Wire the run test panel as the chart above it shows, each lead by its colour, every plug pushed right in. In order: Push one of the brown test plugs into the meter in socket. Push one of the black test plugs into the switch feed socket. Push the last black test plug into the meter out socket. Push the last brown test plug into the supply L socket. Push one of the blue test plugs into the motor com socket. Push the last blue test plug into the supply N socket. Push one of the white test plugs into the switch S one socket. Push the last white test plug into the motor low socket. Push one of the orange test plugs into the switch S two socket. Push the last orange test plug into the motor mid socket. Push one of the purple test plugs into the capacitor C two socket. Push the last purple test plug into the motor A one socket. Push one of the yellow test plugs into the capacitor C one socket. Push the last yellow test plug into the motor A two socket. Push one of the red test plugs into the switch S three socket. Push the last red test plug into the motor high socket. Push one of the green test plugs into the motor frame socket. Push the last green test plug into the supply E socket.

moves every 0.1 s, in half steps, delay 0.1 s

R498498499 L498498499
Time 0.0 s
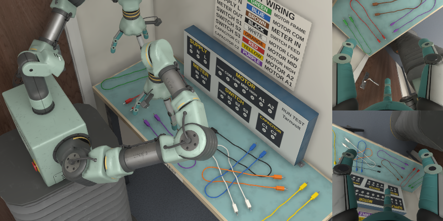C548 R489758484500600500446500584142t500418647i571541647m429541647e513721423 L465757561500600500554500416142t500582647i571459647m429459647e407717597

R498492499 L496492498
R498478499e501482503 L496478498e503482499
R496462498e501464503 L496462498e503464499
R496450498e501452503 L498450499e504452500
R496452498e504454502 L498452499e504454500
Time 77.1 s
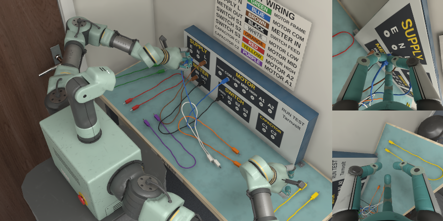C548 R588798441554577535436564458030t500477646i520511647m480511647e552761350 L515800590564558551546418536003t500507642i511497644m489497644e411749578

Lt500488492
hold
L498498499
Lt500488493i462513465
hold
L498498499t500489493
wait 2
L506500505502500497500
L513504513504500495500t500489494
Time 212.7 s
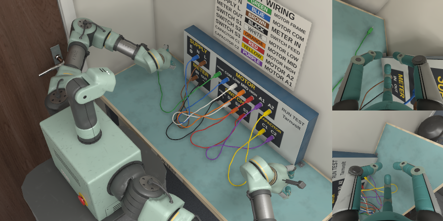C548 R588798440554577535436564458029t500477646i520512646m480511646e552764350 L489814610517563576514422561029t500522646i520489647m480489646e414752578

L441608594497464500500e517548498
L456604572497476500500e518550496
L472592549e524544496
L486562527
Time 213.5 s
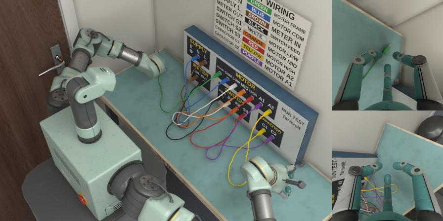C548 R588798440554577535436564458029t500477646i520512646m480511646e552764350 L481835624504565576504424564029t500522646i520489647m480489646e417762577

hold
hold
hold
L500496497
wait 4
L499506517
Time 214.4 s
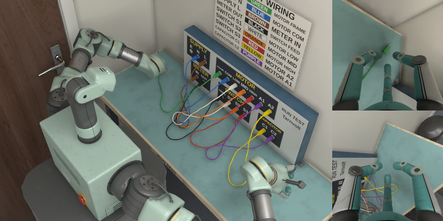C548 R588798440554577535436564458029t500477646i520512646m480511646e552764350 L481835624504565576504424564029t500522646i520489647m480489646e417762577

L500514536
L502526550501500498500
L502532552
L501536541
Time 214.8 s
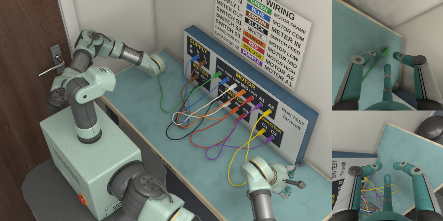C548 R588798440554577535436564458029t500477646i520512646m480511646e552764350 L482839631504564576503424564029t500522646i520489647m480489646e419764577

L499536527
L499528514
Lt500497500i496502500m503502500
L499506502t500491500m509505500
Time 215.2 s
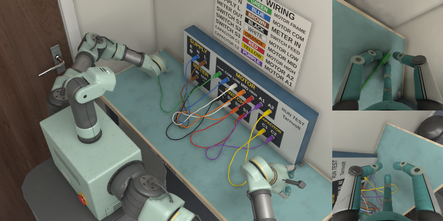C548 R588798440554577535436564458029t500477646i520512646m480511646e552764350 L482843634504564577503423564028t500522646i519490646m481490646e421767576

Lt500496500i495501500m506502500
L498504499t500496500i495501500m504501500
Lt500497500i496501500m503501500
L497502500500498500500t500499500i499499500m501500500
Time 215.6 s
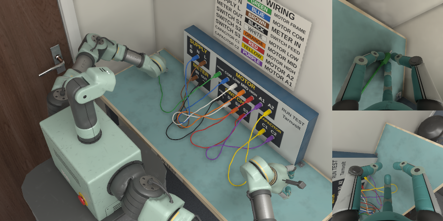C548 R588798440554577535436564458029t500477646i520512646m480511646e552764350 L482844634504564577503423564015t500516646i514494646m487493646e421768576

Lt500494497i492503496m509504496
Lt500486492i480509487m520510487
Lt500476485i469516476m531516475
L498498499t500478484i466516471m534517470
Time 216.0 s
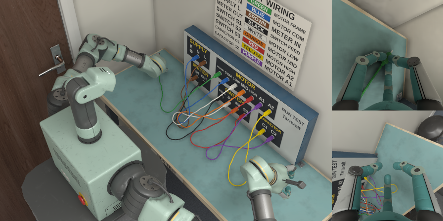C548 R588798440554577535436564458029t500477646i520512646m480511646e552764350 L482845635504564577503423564004t500507642i512497644m489497644e422768576

Lt500481486i466515471
Lt500482487m533515471
Lt500483488
Li466514471
Lm533514471
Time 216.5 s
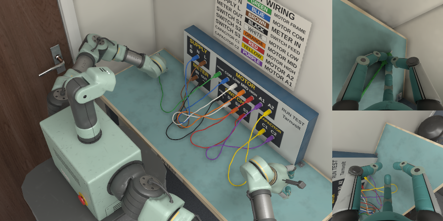C548 R588798440554577535436564458029t500477646i520512646m480511646e552764350 L482845635503564577503423564003t500506641i512498644m490498644e422768576

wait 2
L495474493
L490448484500502500500
L485412465503514500500t500484489i465513470m534514470
L482388442503528500500
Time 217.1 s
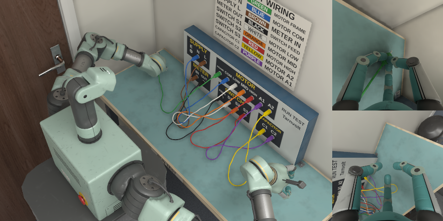C548 R588798441554577535436564458029t500477646i520512646m480511646e552764350 L481839633505564577504423564003t500505641i512497644m490498644e418765577

L487376416506546499500e397434508
L495374399506560499500
L510380388507570498500
L523386383507574498500t500485490i465512470m535513470
